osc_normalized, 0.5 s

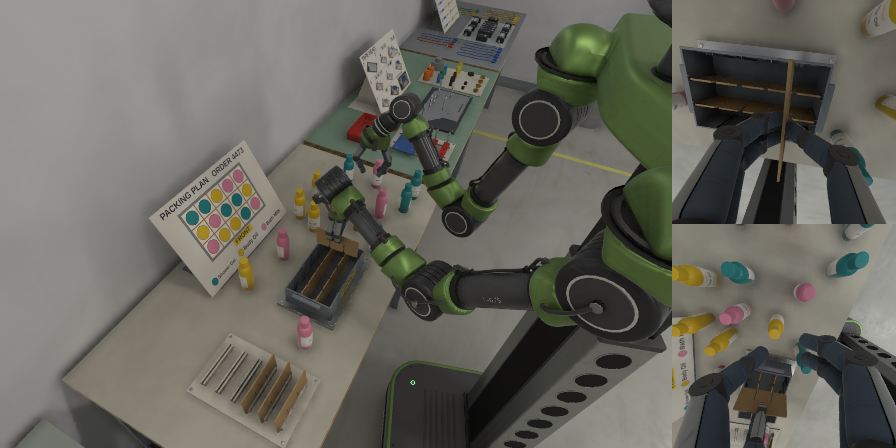R 441 -423 248, 0 0 -100, -100 -6 0, 34, tips 0 -26 145, 12 25 147, -12 25 147. L 507 -203 155, 3 11 -99, -26 -96 -11, 0, tips 0 8 144, 12 -7 146, -12 -7 146. Base. Camera 411 588 1018, 9 -70 -71, -98 -17 4

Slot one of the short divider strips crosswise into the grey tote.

[0.000, 0.002, 0.001, 0.000, 0.000, 0.000, 0.46, 0.000, 0.000, 0.000, 0.000, 0.000, 0.000, 0.000, 0.000, 0.000, -0.006, -0.008, -0.022, -0.013, -0.014, -0.009, 1.00, 0.000, 0.000, 0.000, 0.000, 0.000, 0.000, 0.000, 0.000, 0.000, 0.000, 0.000, 0.000]
